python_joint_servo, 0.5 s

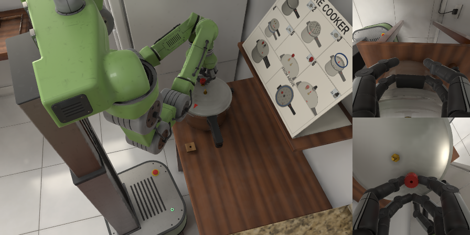R joints -40 10 49 56 117 152 28, 455 111 972, 0 0 -100, -62 78 0, 17, tips 18 -16 146, 18 17 146, -18 6 143, -18 -5 142. L joints 9 -15 58 64 137 145 -74, 465 195 902, -6 -25 -97, 98 -21 0, 43, tips 18 30 147, 18 -30 147, -18 -36 147, -18 34 147. Torso joints 768. Base. Camera 25 -636 1911, 20 54 -82, 91 -42 -5
right.servo_j([-0.693, 0.169, 0.854, 0.970, 2.035, 2.646, 0.488])
right.gripper.move(0.017)
right.move_thumb(0.018, -0.016, 0.146)
right.move_index(0.018, 0.017, 0.146)
right.move_middle(-0.018, 0.006, 0.143)
right.move_ring(-0.018, -0.005, 0.142)
left.servo_j([0.149, -0.257, 1.009, 1.108, 2.393, 2.530, -1.283])
left.gripper.move(0.043)
left.move_thumb(0.018, 0.030, 0.147)
left.move_index(0.018, -0.030, 0.147)
left.move_middle(-0.018, -0.036, 0.147)
left.move_ring(-0.018, 0.034, 0.147)
torso.move(0.768)
base.move(0.000, 0.000, 0.000)

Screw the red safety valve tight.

right.servo_j([-0.662, 0.123, 0.873, 1.003, 2.015, 2.670, 1.592])
right.gripper.move(0.002)
right.move_thumb(0.018, 0.005, 0.136)
right.move_index(0.018, -0.012, 0.132)
right.move_middle(-0.018, -0.012, 0.134)
right.move_ring(-0.018, 0.011, 0.133)
left.servo_j([0.150, -0.244, 0.971, 1.133, 2.398, 2.524, -1.279])
left.gripper.move(0.044)
left.move_index(0.018, -0.030, 0.146)
left.move_middle(-0.018, 0.006, 0.132)
left.move_ring(-0.018, -0.006, 0.132)
torso.move(0.772)
